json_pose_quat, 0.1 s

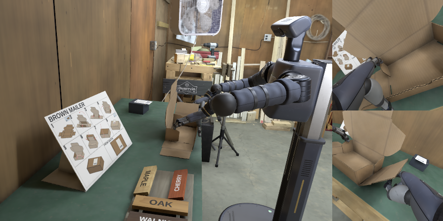R 475 -242 49, 3 38 -92, 96 24 14, 0, tips 33 78 94, 28 110 121, 5 40 64, -10 38 59, -22 37 55. L 494 76 58, 12 1 -99, -98 -15 -12, 96, tips -2 7 122, 21 -130 107, 5 -130 107, -12 -131 105, -31 -125 83. Base. Camera 417 1315 579, 16 -94 -31, -98 -19 6
{"right": {"position": [0.475, -0.242, 0.049], "rotation": [0.103, -0.592, -0.782, -0.165], "gripper": 0.000, "thumb": [0.033, 0.078, 0.094], "index": [0.028, 0.110, 0.121], "middle": [0.005, 0.040, 0.064], "ring": [-0.010, 0.038, 0.059], "little": [-0.022, 0.037, 0.055]}, "left": {"position": [0.494, 0.076, 0.058], "rotation": [0.043, -0.756, 0.651, -0.041], "gripper": 0.096, "thumb": [-0.002, 0.007, 0.122], "index": [0.021, -0.130, 0.107], "middle": [0.005, -0.130, 0.107], "ring": [-0.012, -0.131, 0.105], "little": [-0.031, -0.125, 0.083]}, "base": [0.000, 0.000, 0.000]}

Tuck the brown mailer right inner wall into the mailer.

{"right": {"position": [0.484, -0.238, 0.060], "rotation": [0.080, -0.529, -0.830, -0.154]}, "left": {"position": [0.495, 0.079, 0.046], "rotation": [0.019, -0.757, 0.653, -0.017], "thumb": [-0.002, 0.007, 0.123], "middle": [0.005, -0.124, 0.112], "little": [-0.031, -0.125, 0.084]}}
